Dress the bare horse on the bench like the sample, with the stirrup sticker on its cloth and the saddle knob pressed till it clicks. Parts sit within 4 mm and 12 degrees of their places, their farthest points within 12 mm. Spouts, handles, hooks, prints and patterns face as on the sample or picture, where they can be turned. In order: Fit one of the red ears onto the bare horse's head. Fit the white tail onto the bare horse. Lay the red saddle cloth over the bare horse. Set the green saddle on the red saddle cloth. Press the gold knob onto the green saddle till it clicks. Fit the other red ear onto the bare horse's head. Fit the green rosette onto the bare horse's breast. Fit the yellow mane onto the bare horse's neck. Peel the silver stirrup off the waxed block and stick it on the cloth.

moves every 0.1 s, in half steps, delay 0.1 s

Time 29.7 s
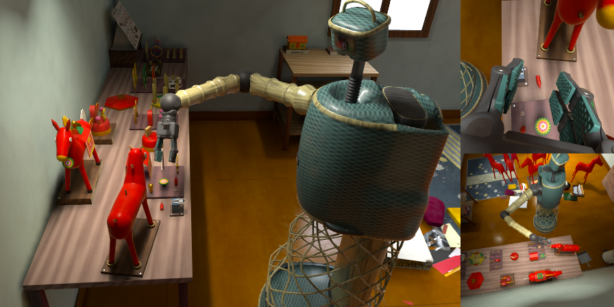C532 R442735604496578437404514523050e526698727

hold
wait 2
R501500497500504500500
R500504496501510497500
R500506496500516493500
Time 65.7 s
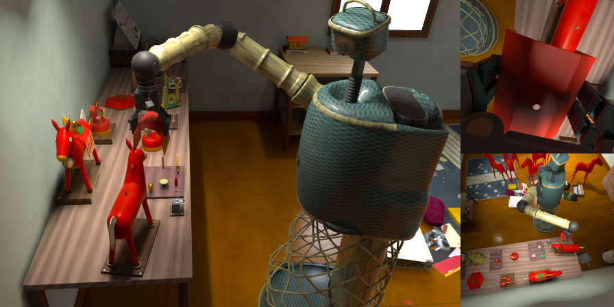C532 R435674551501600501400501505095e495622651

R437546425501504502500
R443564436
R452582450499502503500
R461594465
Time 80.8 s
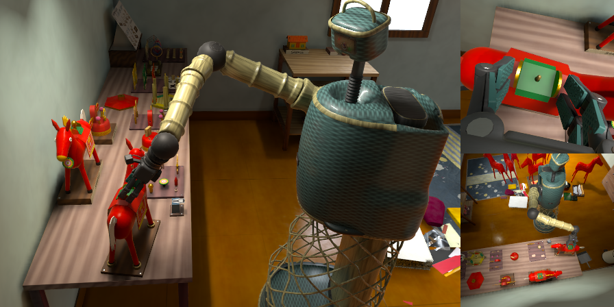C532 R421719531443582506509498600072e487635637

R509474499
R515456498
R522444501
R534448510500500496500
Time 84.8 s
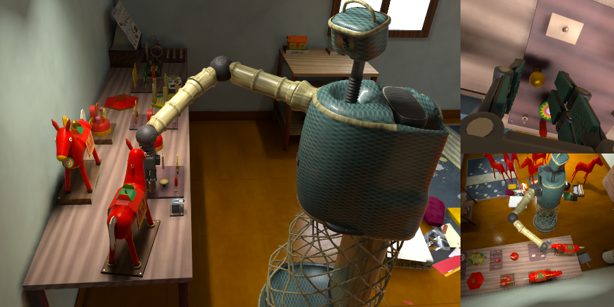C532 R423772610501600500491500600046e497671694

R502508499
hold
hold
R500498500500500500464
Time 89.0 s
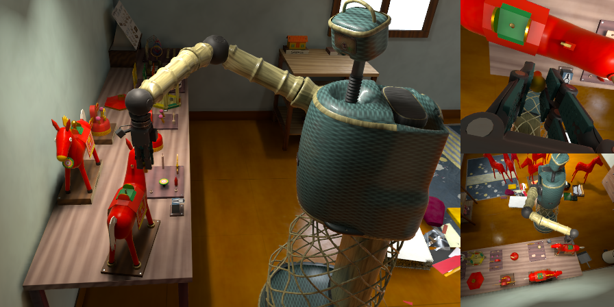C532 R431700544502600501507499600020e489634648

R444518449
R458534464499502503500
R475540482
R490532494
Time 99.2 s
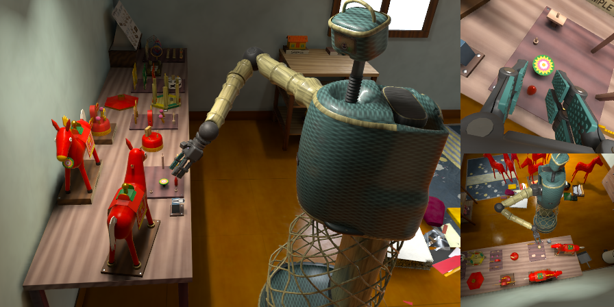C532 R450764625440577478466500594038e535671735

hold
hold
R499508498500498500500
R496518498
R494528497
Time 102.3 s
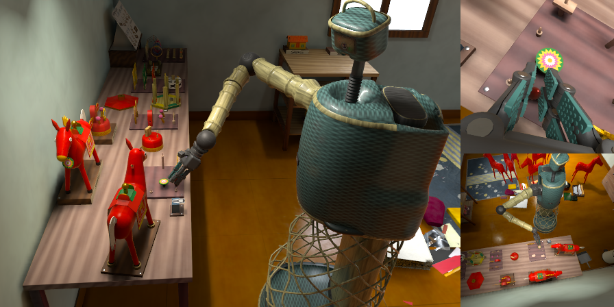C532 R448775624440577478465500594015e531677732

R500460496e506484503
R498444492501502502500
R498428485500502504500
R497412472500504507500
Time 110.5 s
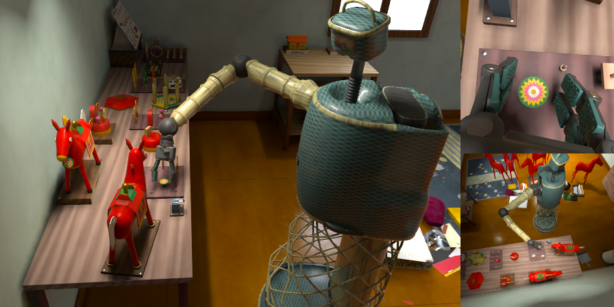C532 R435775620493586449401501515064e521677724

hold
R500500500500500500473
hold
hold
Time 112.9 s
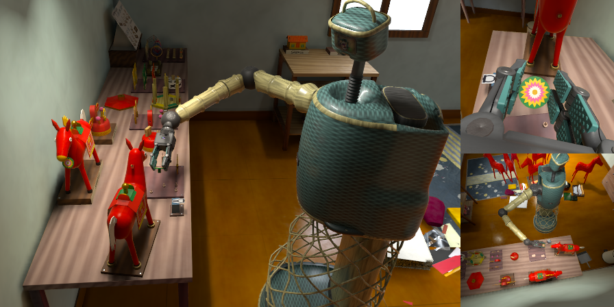C532 R433745607488538408402512518042e533699733

R486466457461506500500
R481468453461506500500
R476470447459506501500
R471472443461504500500e490614452
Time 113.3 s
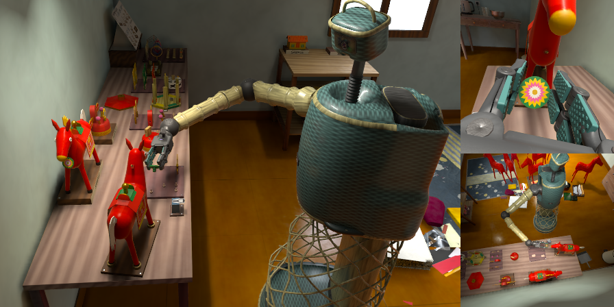C532 R429738598484511402403518518042e532715728

R470474441463504501500e489628439
R469478444466506501500e491622433
R472482445469506499500e492608431
R480492454478504499500e493580441
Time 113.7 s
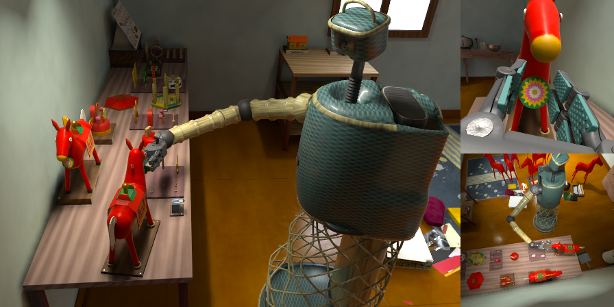C532 R424733587482490402404521516042e530733718

R490500464488502500500e494552459
R497504479e498528478
hold
hold
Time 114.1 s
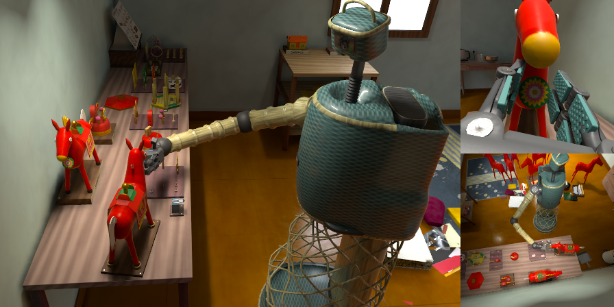C532 R422733581481483403404523515042e529746709

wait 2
R500500493
R499502487500502500500e499518487
R497504483e501524483
R500506484e500522481
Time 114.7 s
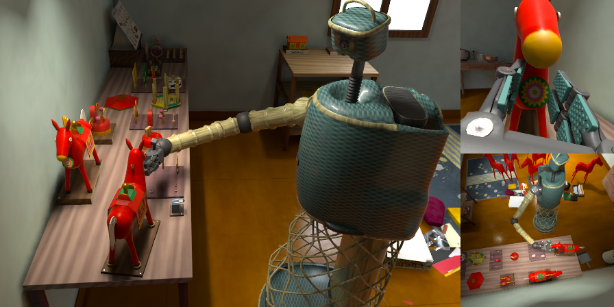C532 R421733580480483403404523515042e529747708

R499506482e499518482
R499508479e498520480
R499504479e497520479
R499502482e496516481
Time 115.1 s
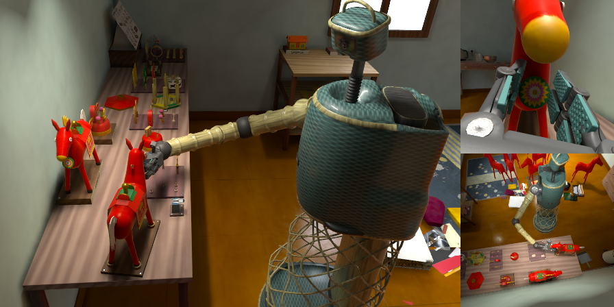C532 R421735576480483404404523516042e529752704

R499502487e497510488
Re498506492
hold
hold
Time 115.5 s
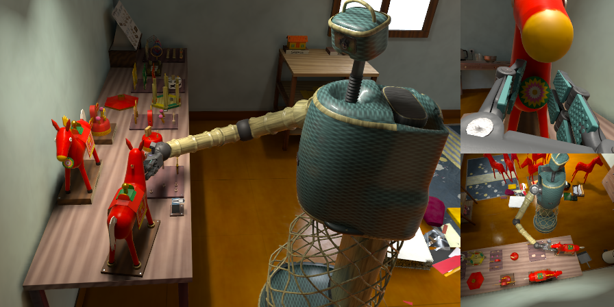C532 R421735575480483404404523516042e529753702

R500500493
R501500497500500500514
hold
hold
R500498500
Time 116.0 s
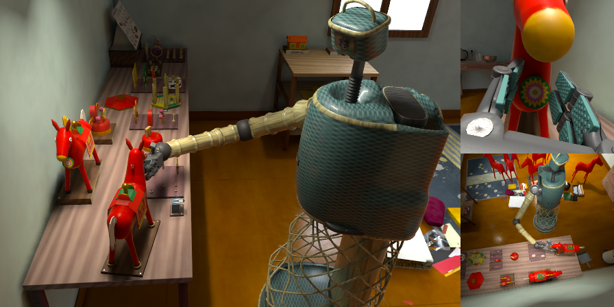C532 R421735575480483404404523516056e529754702

R500498504
R502498515
R503500528
R506500545504498502500
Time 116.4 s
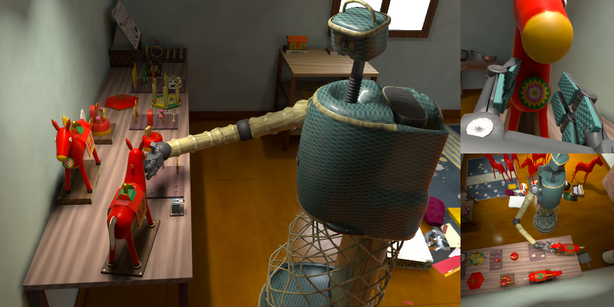C532 R421735576480483404404523516056e529753703

R512500563510496501500
R520502581520494502500e520438569
R528506590528490504484
R533506595534488506500
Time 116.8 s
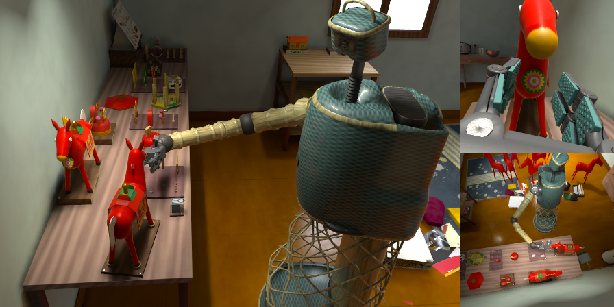C532 R424735592483492402403520515056e535742717

R533506592535486505500
R535504591535486505500
R535504591535488505500
R534502594535488505500
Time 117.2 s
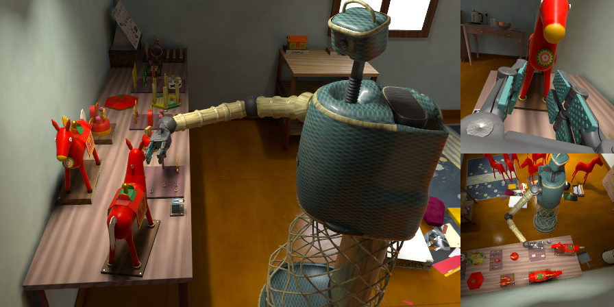C532 R431737612492517402401512510040e541726730

R533500592535486505500
R533502592535486505500
R534510589535486505500
R533522587535486505500
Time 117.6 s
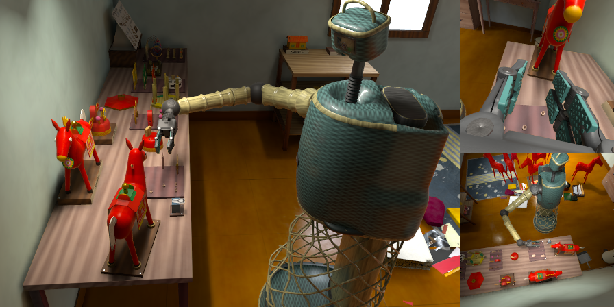C532 R438738632499540408400507504040e548713739

R534536582535486505500
R532552569535488505500
R528560555535488505500
R521564536533488504500
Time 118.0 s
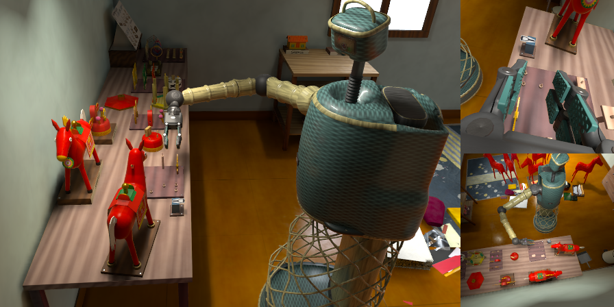C532 R444745648504559420400503497040e552708742

R513558518526490505500
R506546503518494503500e495508496
R502530496510496501500
R501514495504498500500
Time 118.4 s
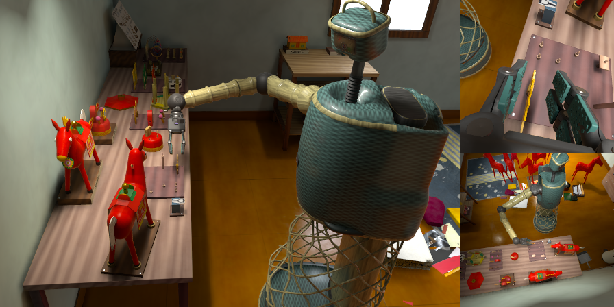C532 R448758653507574433400501491040e552708742

R501504497
hold
hold
R501510497
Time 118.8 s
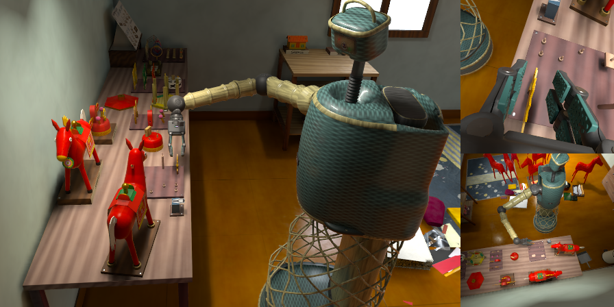C532 R448759653507575434400501490040e552708742

R500522493
R501536490
R500544488
R500542488
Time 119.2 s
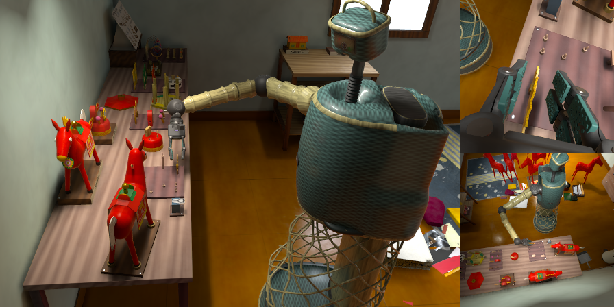C532 R448766651507575434401501490040e551710741

R501536490
R502524492
R500514493
hold
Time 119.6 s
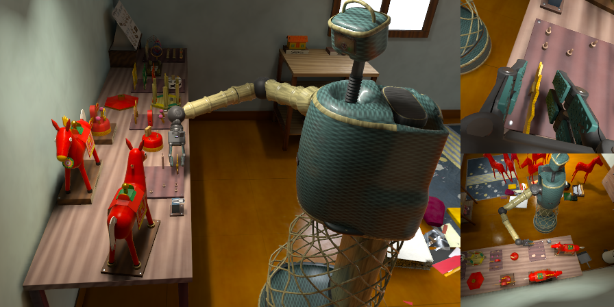C532 R448772650507575434400501490040e551712741

hold
R502500499502500499466
hold
hold
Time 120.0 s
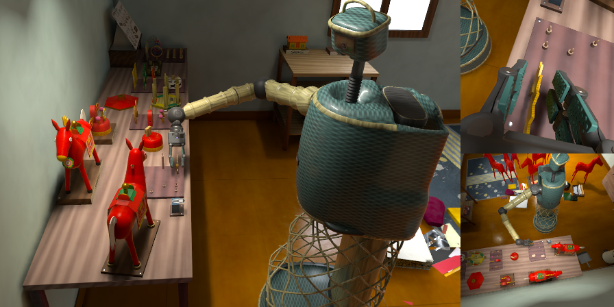C532 R448772649508575434401501490022e550712740

hold
hold
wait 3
R500488500
R500476500
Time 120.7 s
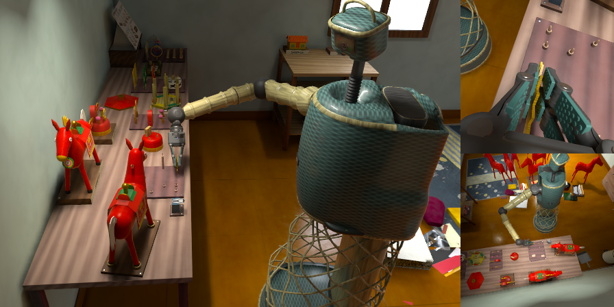C532 R448772649508575434401501490009e550712740

R500468500
R500464500
R499454494503500501500e498492501
R500444484504500500500e493486500
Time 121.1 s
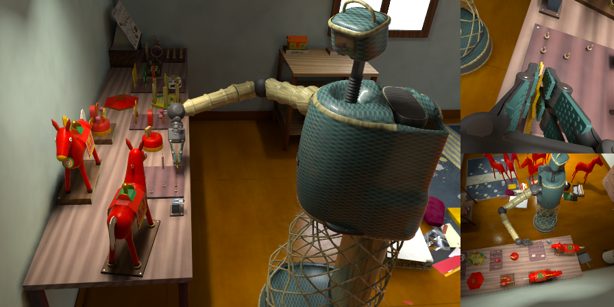C532 R448766650507575434400501490009e551710741

R500436461509502499500e482474497
R499428440516504500500e465470488
R501428423521502499500e450472478
R501434416521502499500
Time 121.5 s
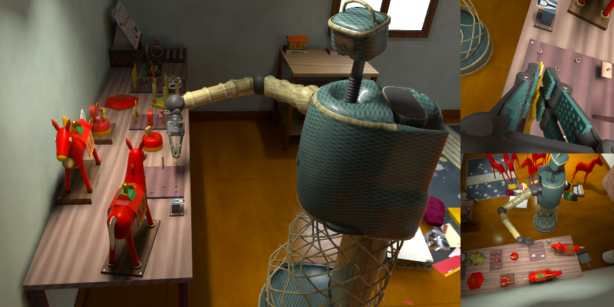C532 R448751640506581442400502492009e544703739

R500440409521504499500
R500442409519504500500
R499442408519504500500e430468456
R500442409516504500500e428472449
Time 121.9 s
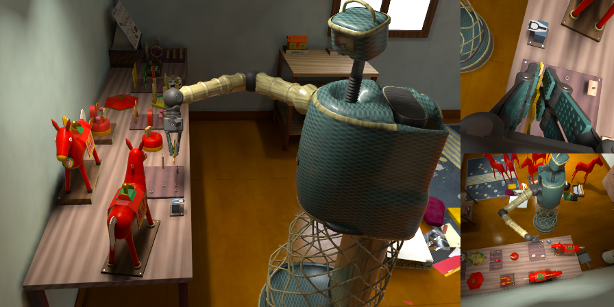C532 R448738621504589454400503495009e529696730

R499440408516504500500e423468441
R500442409514504501500
R500442409513502499500
R499440408513502499500
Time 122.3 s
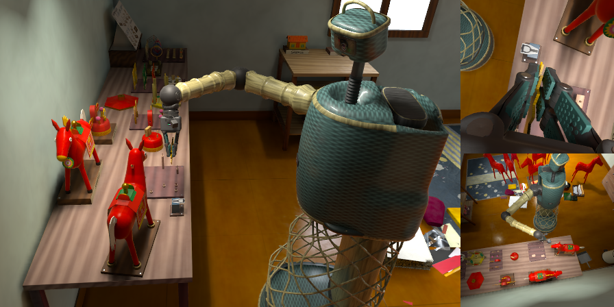C532 R448727604503593464400503498009e517691720

R495442410513502499500e431454422
R494442408513502502500e435456418
R493442409513502502500e437454414
R490442408512504500500e443454411
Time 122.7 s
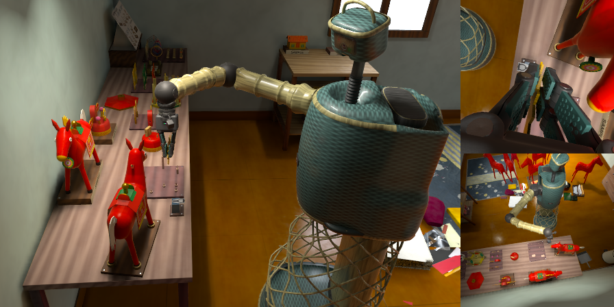C532 R447714584503596473400503500009e502680703

R484442407512504500500
R481452409514502501500
R470448411514502501500
R463454413514504501500e460450384
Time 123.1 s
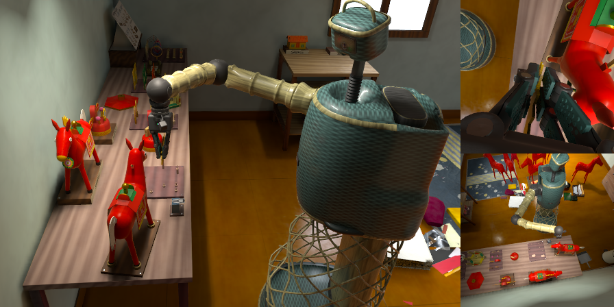C532 R444702565502599483400503502009e491669682

R448464417515504503500e465460381
R434478423517504501500
R425494440517504501500
R422508458518504503500
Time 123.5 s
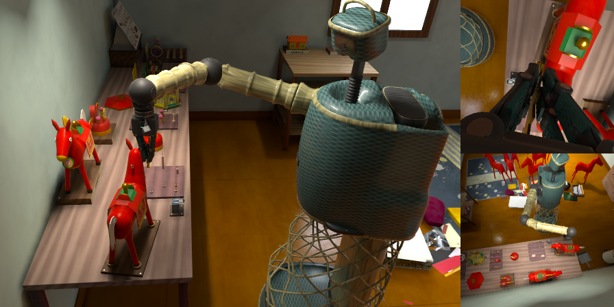C532 R431694545503600497400503506009e482658650

R434524486518504503500
R450532506515502503500
R474532520508500502500e498494489
R490526522504500502500e504482511
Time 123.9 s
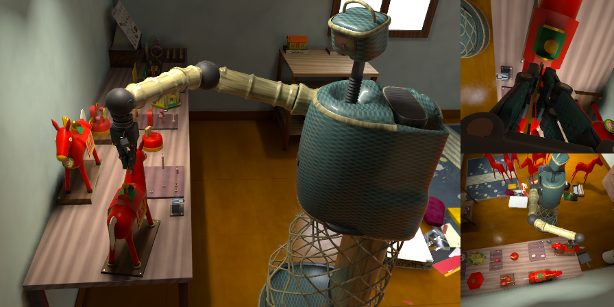C532 R419699542502600509400501508009e481656639

R499512514e504482511
R500502504500500500500
hold
hold
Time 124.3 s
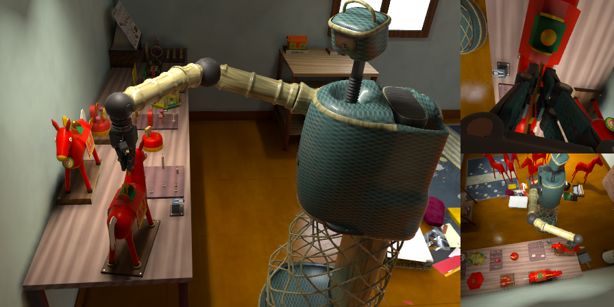C532 R418701544501600510400500508009e482654640

hold
hold
R501500502
hold
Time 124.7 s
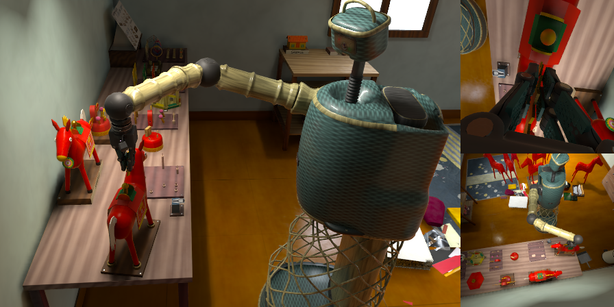C532 R418701544501600510400501508009e482654640

hold
hold
hold
R502504503
R502508508
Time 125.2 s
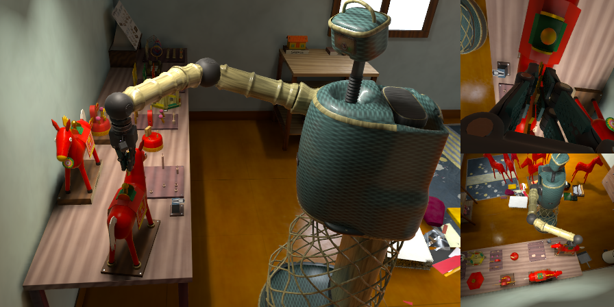C532 R419702545501600510400501508009e482654641

R503510510
R503510510
R502512511
R500512512
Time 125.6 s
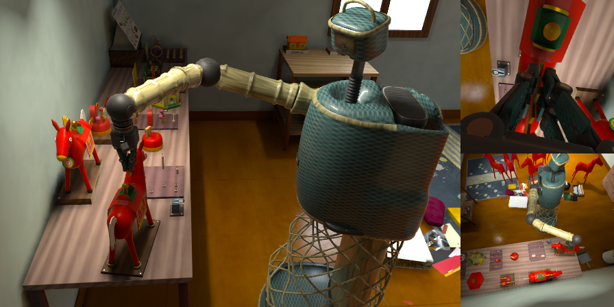C532 R419704547501600510400500508009e482655644

R501514513
R503514512
R502514511
R501512509
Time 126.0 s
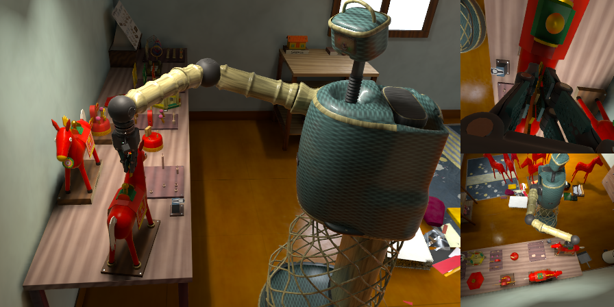C532 R419707550501600510400500508009e482656646

R501512506
hold
hold
hold
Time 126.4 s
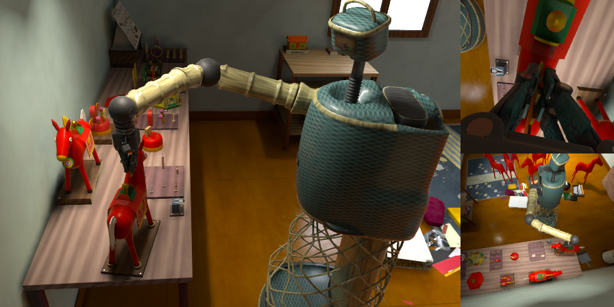C532 R419707550501600510400500508009e482656646

R501504502
R501500502502500499517
hold
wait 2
R500496496
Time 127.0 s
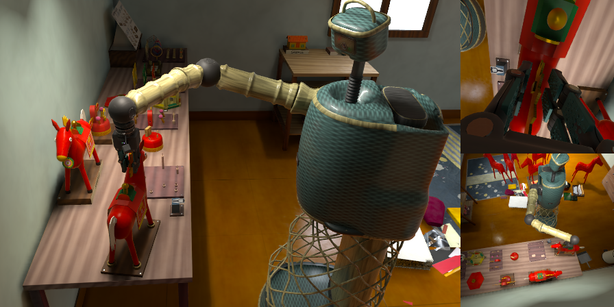C532 R419707550501599510400500508026e482656646

R499486491
R499472487
R499452479
R500440472498502501500
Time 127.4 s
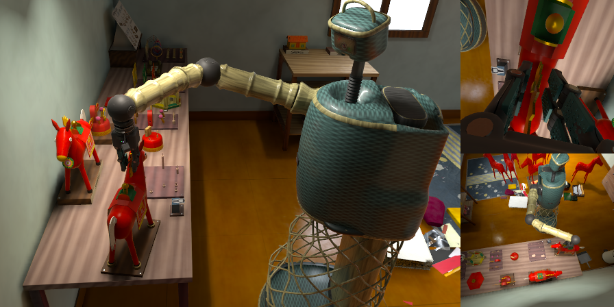C532 R419703548501599510400501508026e482653643

R507440473498508501500
R516446479500514500500
R530456487499520503500
R545468494499522503524
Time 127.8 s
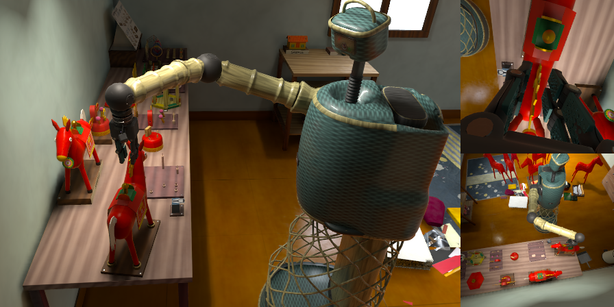C532 R421691543502600510401500515026e483646640

R561484508498524501500e512472537
R570502519498526501500e513482553
R574522531498530501500
R570540540497532499500
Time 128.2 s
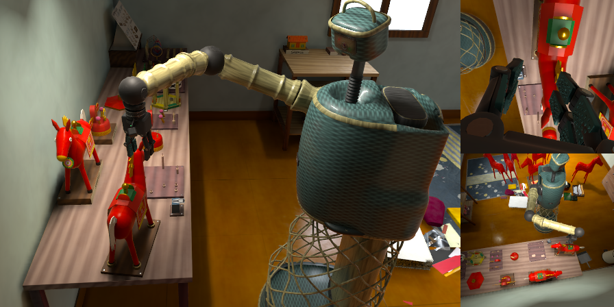C532 R434689545501600508406498534050e486643650

R565560547497536499500
R558572551498538501500
R551580556498540501500
R544582555497538499500
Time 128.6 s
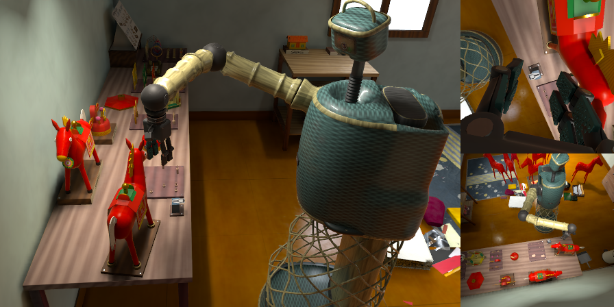C532 R446700554501600507416497555050e488645663

R538588557497538499500e515542568
R535590556498538501500e515546565
R533592555498538501500
R530592554498538501500
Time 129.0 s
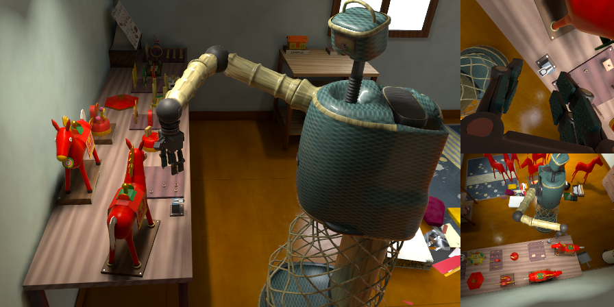C532 R456721568501600505438497579050e493656681

R527594554498538501500
R523596551498538501500e519548552
R520596546498540501500e517550544
R517596541498538501500e514550536
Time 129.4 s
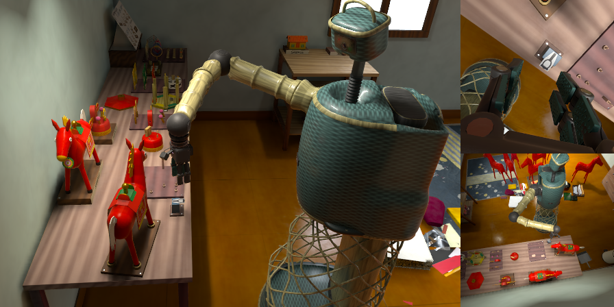C532 R461739578501600503460498592050e496662690

R514590531498534501500e511544526
R508580518498530501500e506544518
R505560509498520501500
R502538503501512502500
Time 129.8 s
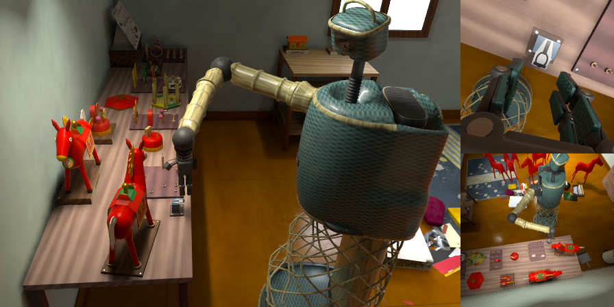C532 R464760586501600501487499599050e498674696

R500518500
hold
hold
hold
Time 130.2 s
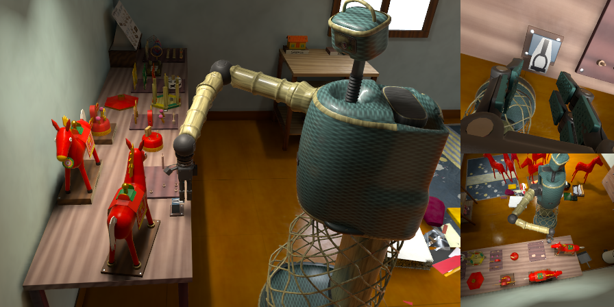C532 R464764586500600502491498600050e498675696

R502506499
R501516497498500501500
R499528498
R500532500
R502526499
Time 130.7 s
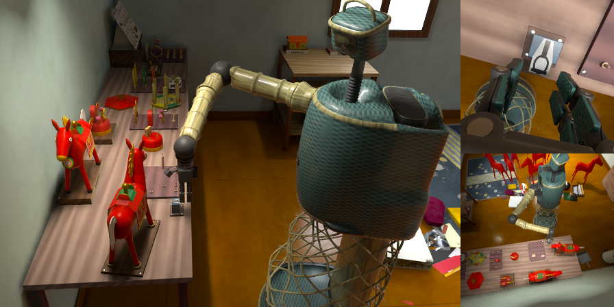C532 R464768586500600501491499600050e497678695

R499516498
hold
R500502500
R500500500500498500476
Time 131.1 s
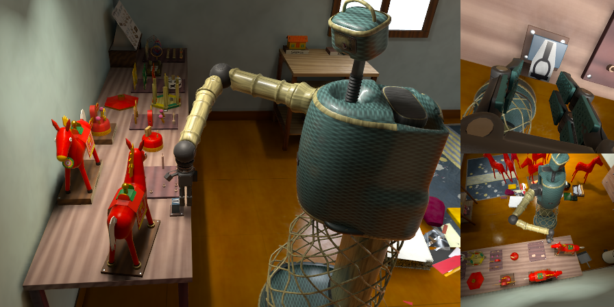C532 R464771585500600501491499600050e497679695

hold
R500500500500500500500
hold
R502500499500500500495
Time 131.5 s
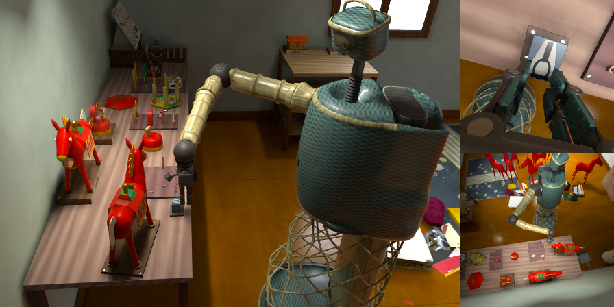C532 R464771585500600501490499599030e497679695

hold
R502500499500500500494
hold
hold
R510494501
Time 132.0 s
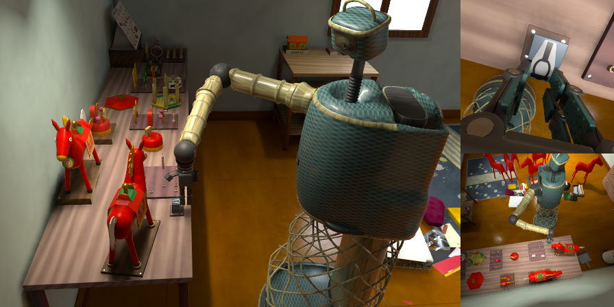C532 R464772585500600501490499599030e497679695

R520490502
R532486502501500502500
R534484499500500504500
R539478491499502514500e508492509
